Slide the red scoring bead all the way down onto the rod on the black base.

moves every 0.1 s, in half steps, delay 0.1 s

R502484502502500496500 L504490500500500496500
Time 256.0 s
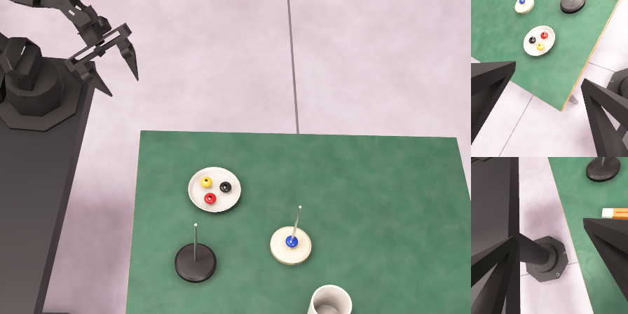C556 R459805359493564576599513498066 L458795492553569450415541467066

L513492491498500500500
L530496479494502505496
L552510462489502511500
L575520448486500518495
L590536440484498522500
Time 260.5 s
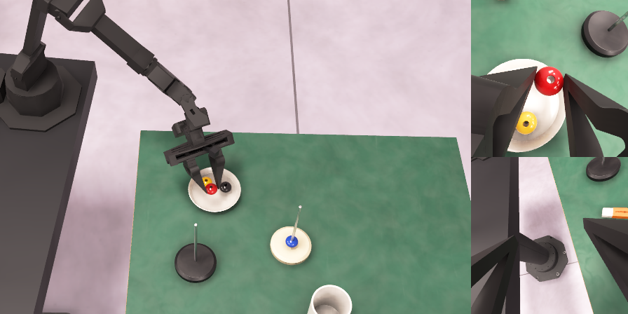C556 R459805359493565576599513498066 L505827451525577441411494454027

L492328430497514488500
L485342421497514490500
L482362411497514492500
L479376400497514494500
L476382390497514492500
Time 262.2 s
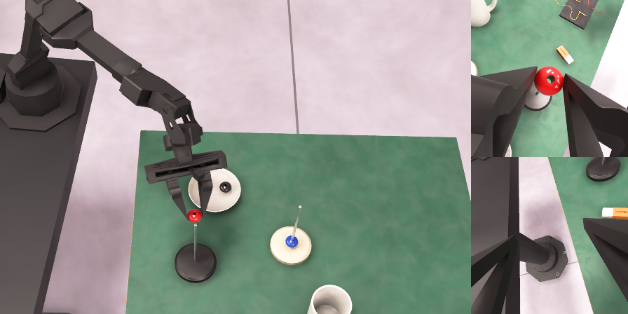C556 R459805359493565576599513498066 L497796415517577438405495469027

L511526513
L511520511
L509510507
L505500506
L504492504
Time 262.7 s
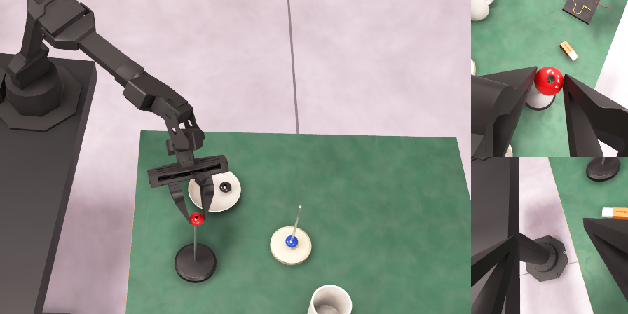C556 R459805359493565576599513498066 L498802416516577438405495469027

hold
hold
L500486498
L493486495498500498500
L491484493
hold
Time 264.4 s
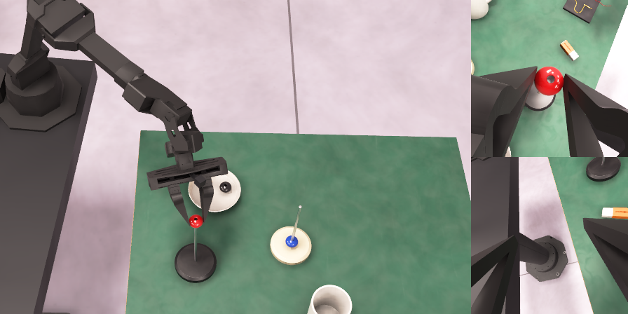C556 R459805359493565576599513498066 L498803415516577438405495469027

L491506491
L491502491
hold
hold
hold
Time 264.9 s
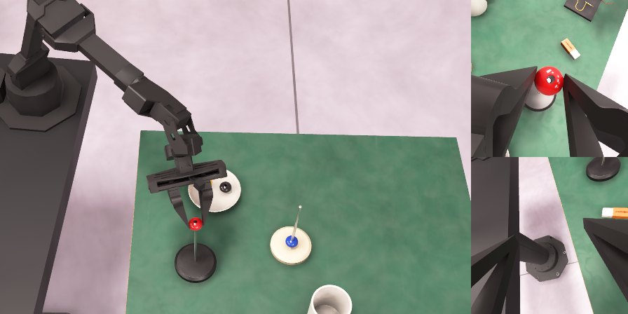C556 R459805359493565576599513498066 L498805415517577438405495468027

L493502493
L493518493496502498500
L493542491
L495560490498500498500
L495578490
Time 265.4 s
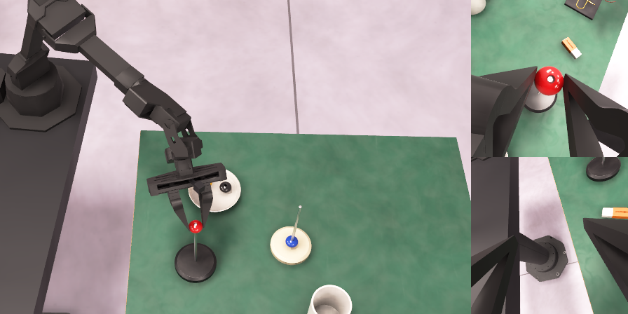C556 R459805359493565576599513498066 L498810415517576438405496469027

L495586490
L495592489
L494594487
L497590488
L497584492
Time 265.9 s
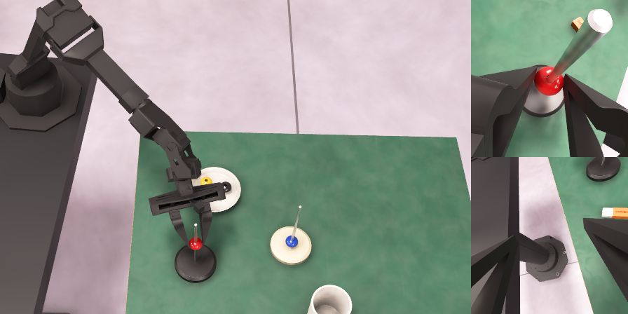C556 R459805359493565576599513498066 L497830415517577438405496469027

L497572494
L497558494
L499540494
L499524494
L497514494
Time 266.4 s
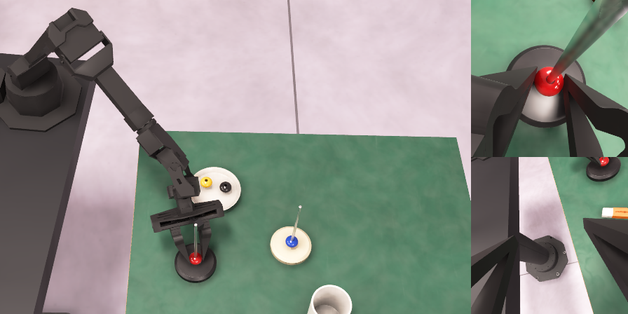C556 R459805359493565576599512498066 L497843414517576438405496469027

hold
hold
hold
L496508500500500500513
hold
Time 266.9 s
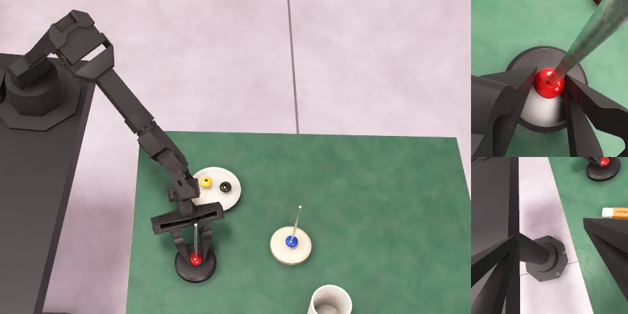C556 R459805359493565576599513498066 L498844414518576437405496468037

L494506499
hold
L492500499
L492468505498502496500
L494432517495502494500
L486406538495502492500
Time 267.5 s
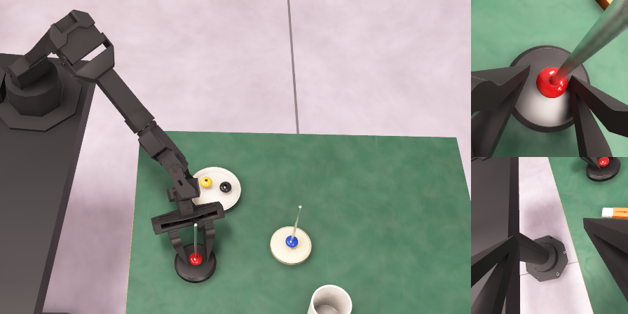C556 R459805359493565576599513498066 L497844415518576437405495468040

L486380556
L490372572
L490378578495498494500
L490392570
L488410556
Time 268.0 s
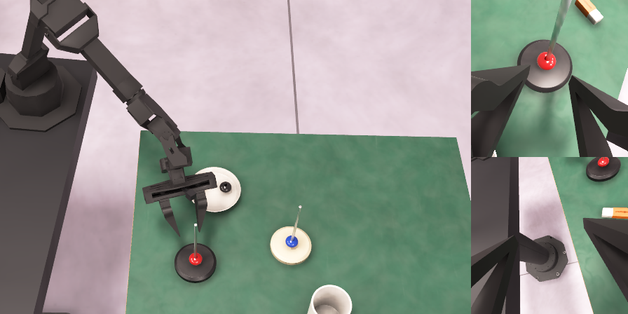C556 R459805359493565576599513498066 L493826428518575436405496469040

L492434537
hold
hold
hold
hold
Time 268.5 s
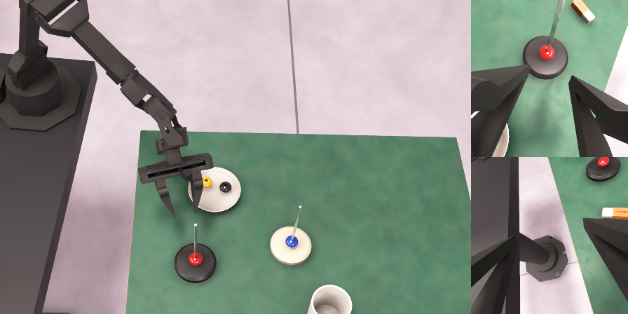C556 R459805359493565576599513498066 L491823431518575436405496469040

hold
L506468503
hold
hold
hold
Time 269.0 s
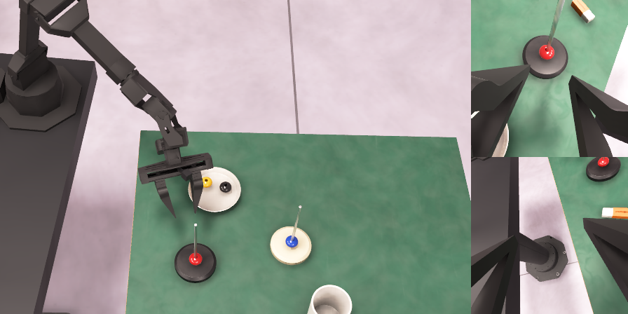C556 R459805359493565576599512498066 L491823431518575436405496469040

hold
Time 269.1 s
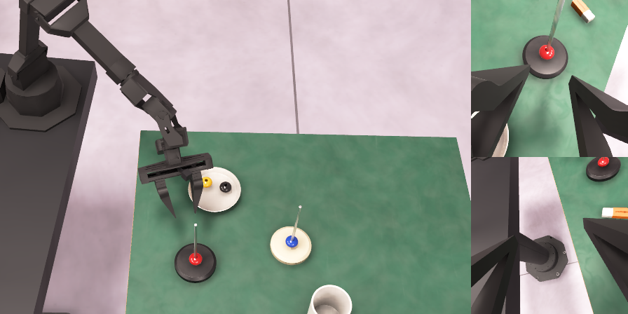C556 R459805359493565576599512498066 L491823431518575436405496469040

hold
hold
hold
hold
hold
hold
hold
hold
hold
hold
hold
hold
hold
hold
hold
hold
hold
hold
hold
hold
hold
hold
hold
hold
hold
hold
hold
hold
hold
hold
hold
hold
hold
hold
hold
R504484504
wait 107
done
